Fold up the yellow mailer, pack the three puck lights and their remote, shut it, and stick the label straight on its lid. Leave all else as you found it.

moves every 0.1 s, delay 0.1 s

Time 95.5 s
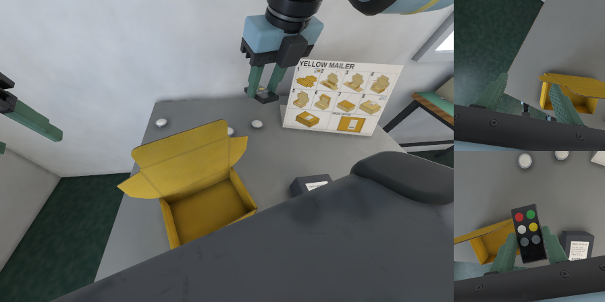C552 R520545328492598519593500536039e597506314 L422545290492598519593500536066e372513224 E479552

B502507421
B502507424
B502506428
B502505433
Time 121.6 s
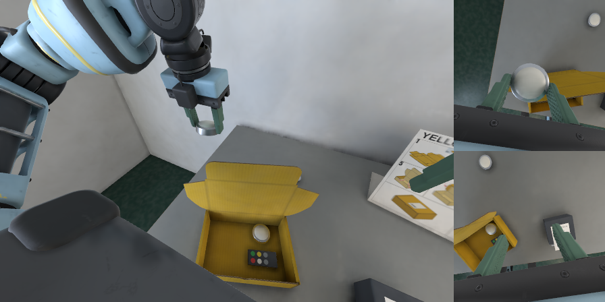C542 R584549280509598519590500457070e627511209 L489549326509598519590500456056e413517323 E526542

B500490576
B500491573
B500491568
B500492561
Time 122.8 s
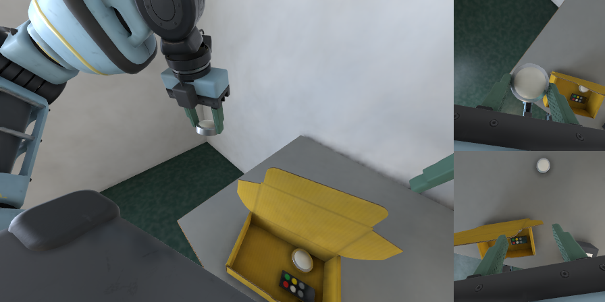C542 R584549280509598519590500457070e627511212 L489549326509598519590500456056e411517320 E526542

E498500
E484500
E456500
E422500
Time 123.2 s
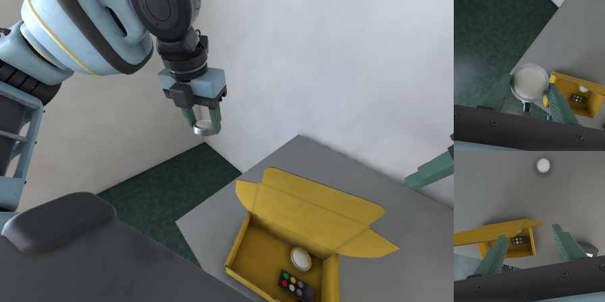C542 R582549283508598519592500460070e627511216 L486549325509598519591500459056e408517317 E524542

E392500
E374500
E373500
E389500
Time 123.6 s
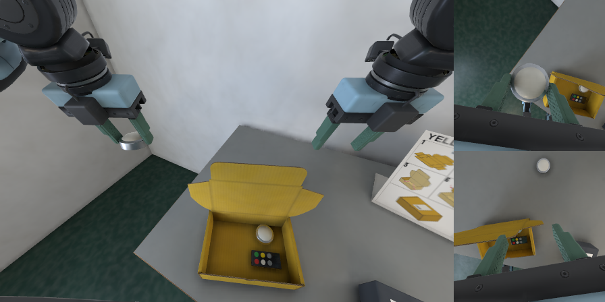C542 R551549313499598521600500503070e620511273 L446549310499598521600500503056e378517268 E498542

E420500
hold
hold
hold
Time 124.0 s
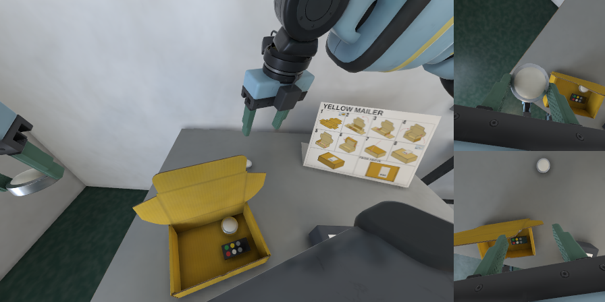C542 R520549325492598519593500536070e599511310 L422549287493598519593500536056e372517226 E479542

hold
hold
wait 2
R497506514499500500503
R493512529499500500506
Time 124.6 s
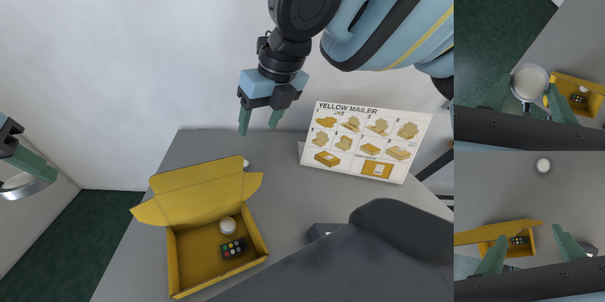C542 R519549325492598519593500537070e598511311 L422549286492598519593500537056e372517224 E478542

R491518541498501499500
R491522546498501499504
R491526549e484511511
R492529550499500500504e482512511
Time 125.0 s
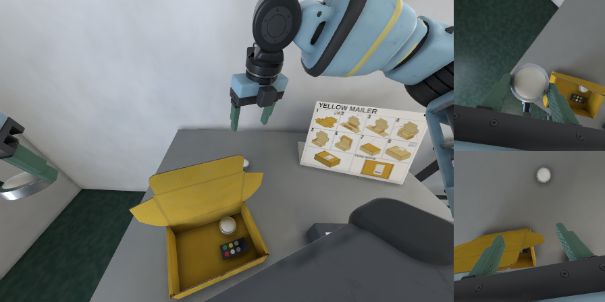C542 R516556341493598516593500537080e593516315 L422549286492598519593500537056e373517224 E478542

R494533549498501499500e480516512
R495538548498501499503e479518512
R498541544499501500500
R502546539499501499500
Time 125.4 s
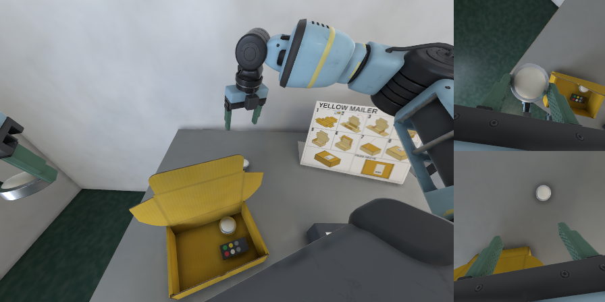C542 R513570362495599513593500536087e584522320 L422549286492598519593500537056e373517224 E478542

R506550530499500499500
R508551522499500500500
R510550512499501500500e500521503
R511546503499501499500e502518502
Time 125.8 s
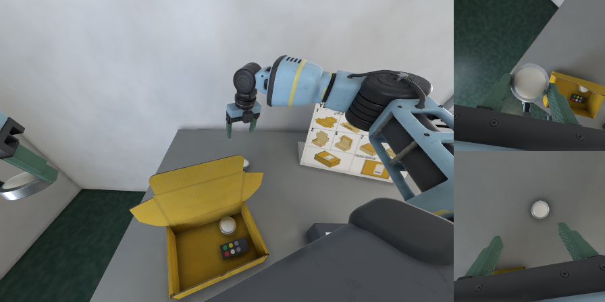C542 R516590375496599510594500535087e579533324 L422549286492598519593500537056e373517224 E478542

R509540499499501499500e503517501
R506535498499500500500e502515501
R503521499499500500500
hold
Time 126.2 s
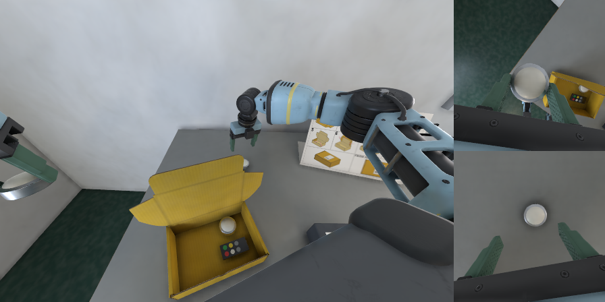C542 R519610376497600508594500534087e580541324 L422549286492598519593500537056e372517224 E478542

hold
hold
hold
hold
R502512501
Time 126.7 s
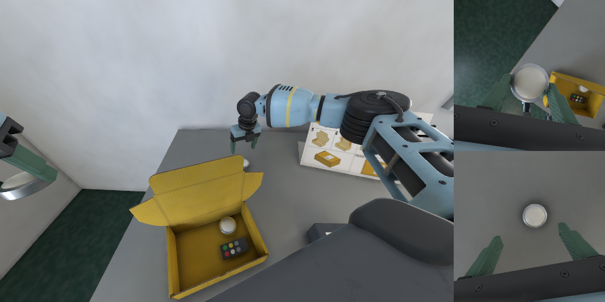C542 R519610376497600508594500534087e580541324 L422549286492598519593500537056e373517224 E478542

R505525502
R506533503
R505533504
R503534503
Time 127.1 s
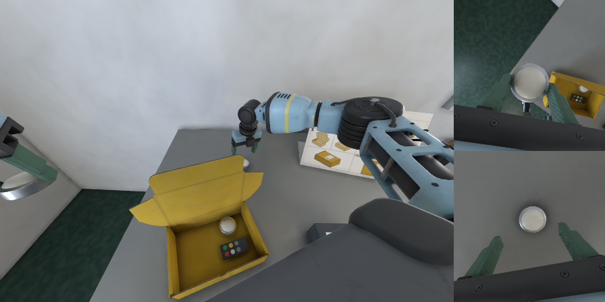C542 R521619376497600508594500534087e580545324 L422549286492598519593500537056e372517224 E478542

R501533502
R500527502e493511500
R500520501
R500510501
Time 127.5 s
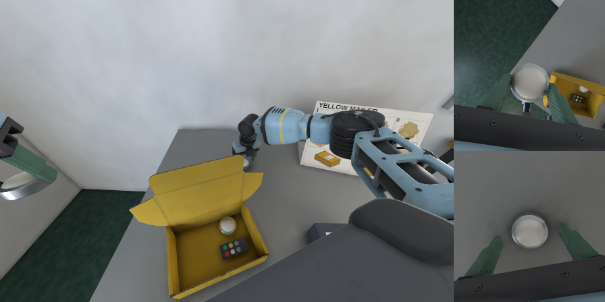C542 R522633378497600508594500534087e577553325 L422549286492598519593500537056e373517224 E478542

R500504500
hold
R500500500500500500465
hold
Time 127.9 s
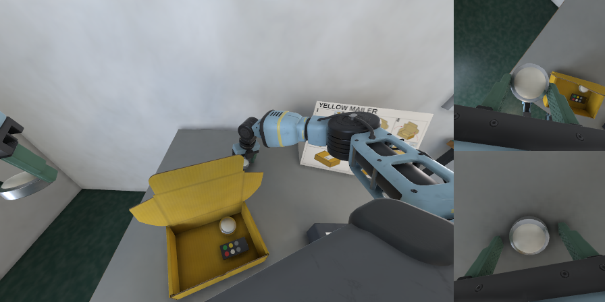C542 R522635378497600508594500534087e576554325 L422549286492598519593500537056e372517224 E478542

hold
hold
hold
hold
R500500500500500500494
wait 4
R500487500
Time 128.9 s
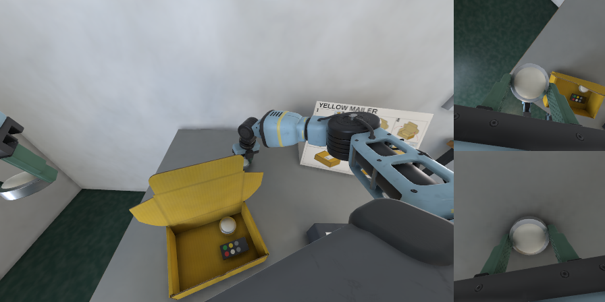C542 R522635378497600508594500534056e576554325 L422549286492598519593500537056e373517224 E478542

R500474500
R499459501501500501500
R498451501e508475499
R495444502502500501500e504470500
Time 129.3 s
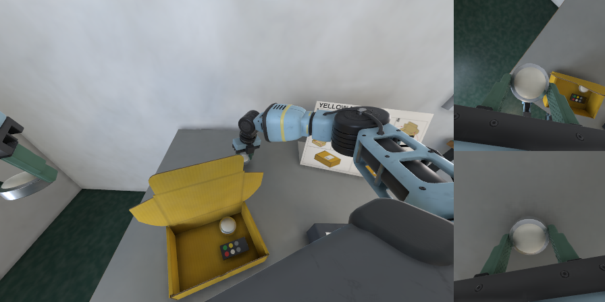C542 R522625378497600508594500534056e579549324 L422549286492598519593500537056e373517224 E478542

R492442502502499500500
R490441499501499500500
R488438494501499501500
R490440486502500501500e503471496
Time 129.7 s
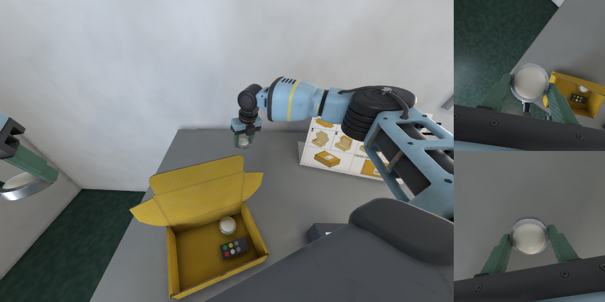C542 R518597378495599511594500535056e580535324 L422549286492598519593500537056e372517224 E478542

R492443477502500500500e506470494
R494447468502499500500e511472492
R496452460
R500457454501500501500
